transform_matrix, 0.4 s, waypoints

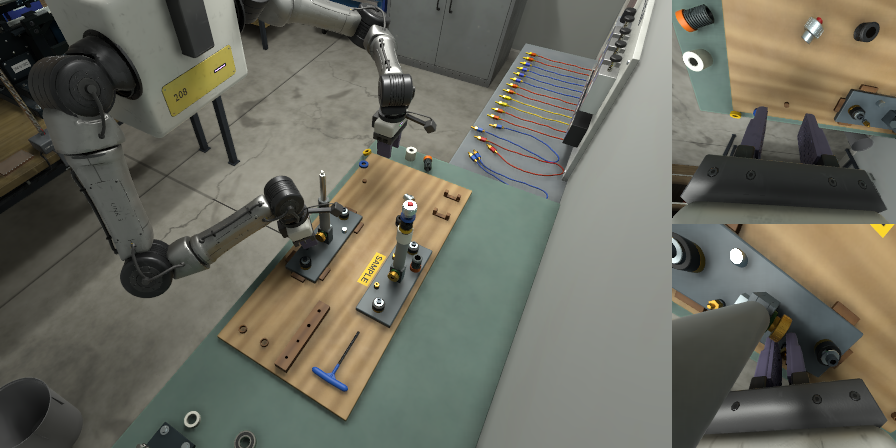R 371 -45 59, 18 18 -97, 70 -71 0, 10. L 432 269 159, 0 0 -100, -1 -100 0, 40. Base. Camera 754 -534 865, -33 54 -77, 86 51 -1
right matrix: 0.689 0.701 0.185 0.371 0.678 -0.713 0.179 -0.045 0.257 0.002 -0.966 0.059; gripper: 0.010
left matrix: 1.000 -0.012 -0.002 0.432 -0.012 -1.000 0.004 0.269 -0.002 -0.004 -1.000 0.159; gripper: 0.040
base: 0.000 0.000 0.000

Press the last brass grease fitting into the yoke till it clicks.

right matrix: 0.689 0.701 0.185 0.371 0.678 -0.713 0.179 -0.046 0.257 0.002 -0.966 0.050; gripper: 0.000
left matrix: 1.000 -0.012 0.003 0.432 -0.012 -1.000 -0.003 0.269 0.003 0.003 -1.000 0.159
